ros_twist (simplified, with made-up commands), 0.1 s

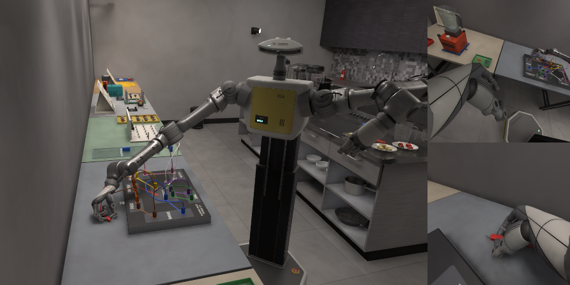R 773 -463 3, 25 56 -79, 92 -40 0, 0, tips 18 39 121, 19 62 123, 7 47 76, -11 44 67. L 465 372 401, -43 -54 -73, -90 30 31, 15, tips 16 -29 122, 18 -73 123, 6 -47 80, -11 -44 71. Base. Camera 1626 446 759, -85 -43 -32, -46 89 4

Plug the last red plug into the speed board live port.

right_twist: {linear: {x: -0.032, y: 0.017, z: 0.117}, angular: {x: -0.06, y: 0.09, z: 0.18}}
right_gripper: {position: 0.000}
right_thumb: {thumb_x: 0.000, thumb_y: 0.000, thumb_z: 0.000}
right_index: {index_x: 0.000, index_y: 0.000, index_z: 0.000}
right_middle: {middle_x: 0.000, middle_y: 0.000, middle_z: 0.000}
right_ring: {ring_x: 0.000, ring_y: 0.000, ring_z: -0.016}
left_twist: {linear: {x: 0.003, y: -0.003, z: 0.000}, angular: {x: 0.00, y: 0.00, z: 0.00}}
left_gripper: {position: 0.015}
left_thumb: {thumb_x: 0.000, thumb_y: 0.000, thumb_z: 0.000}
left_index: {index_x: 0.000, index_y: 0.000, index_z: 0.000}
left_middle: {middle_x: 0.000, middle_y: 0.000, middle_z: 0.000}
left_ring: {ring_x: 0.000, ring_y: 0.000, ring_z: 0.000}
cmd_vel: {linear: {x: 0.000, y: 0.000}, angular: {z: 0.00}}
